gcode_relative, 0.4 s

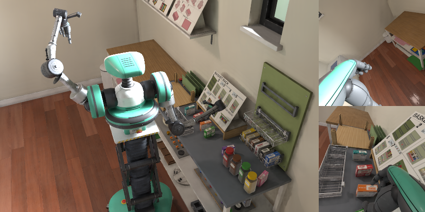R 51 -561 176, 13 30 -95, 91 -41 -1, 27, tips 15 18 125, 15 76 126, 6 44 74, -10 40 66, -22 39 59. L 393 268 793, 0 0 -100, -100 0 0, 96, tips 15 12 123, 21 -106 124, 4 -106 125, -13 -107 122, -28 -104 102. Base. Camera -1457 252 1543, 77 -23 -60, -32 -95 -4

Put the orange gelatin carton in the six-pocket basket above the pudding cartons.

T1 G91 G1 X35.3 Y-2.8 Z-31.8 A-0.4 B-0.1 C15.8 S26.9
